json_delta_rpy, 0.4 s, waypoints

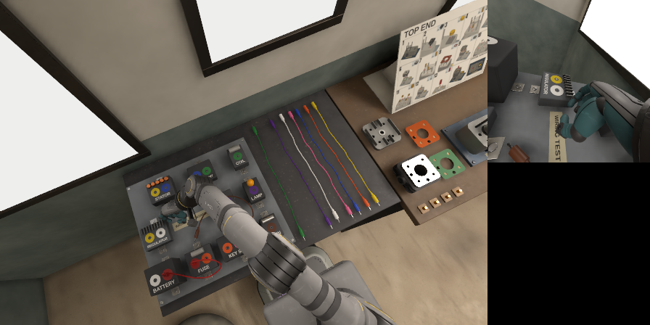R 519 323 50, -31 20 -93, 55 83 0, 9, tips 14 24 91, 14 55 92, 5 37 62. Base. Camera 282 130 901, 35 -11 -93, -45 -89 -6

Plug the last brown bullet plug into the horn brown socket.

{"arm": {"position": {"x": -15.8, "y": -20.0, "z": -5.0}, "rotation": {"roll": 0.1, "pitch": 0.0, "yaw": -0.1}, "grip": 0.12, "thumb": {"thumb_x": 0.0, "thumb_y": -0.1, "thumb_z": 0.0}, "index": {"index_x": 0.1, "index_y": 0.3, "index_z": -0.1}, "middle": {"middle_x": 0.0, "middle_y": 0.0, "middle_z": 0.1}}, "base": {"forward": 0.0, "left": -0.1, "turn_left": 0.0}}
